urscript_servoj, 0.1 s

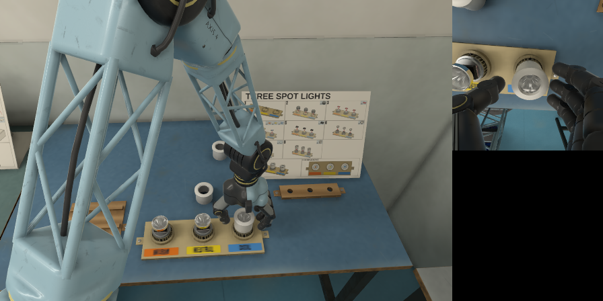R joints 26 33 -11 128 15 20 39, 468 -298 88, 0 -2 -100, 2 -100 2, 73, tips 0 -49 176, 30 47 178, 0 47 178, -30 47 178. Torso joints 542. Base. Camera -16 -194 873, 69 -7 -72, -8 -100 2
servoj([0.4530, 0.5683, -0.1960, 2.2303, 0.2649, 0.3486, 0.6814])
rq_move(133)
set_thumb([0.000, -0.049, 0.176])
set_index([0.030, 0.047, 0.178])
set_middle([0.000, 0.047, 0.178])
set_ring([-0.030, 0.047, 0.178])
set_torso([0.542])
set_base([0.000, 0.000, 0.0000])

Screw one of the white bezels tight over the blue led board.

servoj([0.5785, 0.5569, -0.0627, 2.2336, 0.0878, 0.3379, 0.3190])
rq_move(132)
set_index([0.030, 0.046, 0.178])
set_middle([0.000, 0.048, 0.178])
set_ring([-0.030, 0.046, 0.178])
set_base([0.000, 0.000, -0.0002])
